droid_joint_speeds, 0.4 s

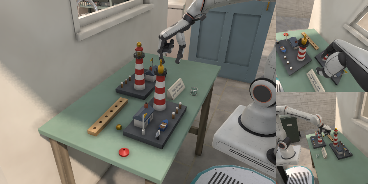R joints 13 -8 116 20 72 -86, 505 47 218, -10 13 -99, 77 64 0, 29, tips 21 31 177, 22 102 179, 9 62 105, -14 57 94, -31 55 84. Torso joints 410. Base. Camera -68 939 666, 57 -64 -51, -76 -65 -2

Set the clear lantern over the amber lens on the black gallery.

[0.44, 0.09, 0.28, 0.07, 0.10, -0.89, 0.79, 0.000, 0.000, 0.000, 0.000, 0.000, 0.000, 0.000, 0.000, 0.000, 0.000, 0.000, 0.000, 0.000, 0.000, 0.000, 0.000, 0.000, 0.000, 0.000]
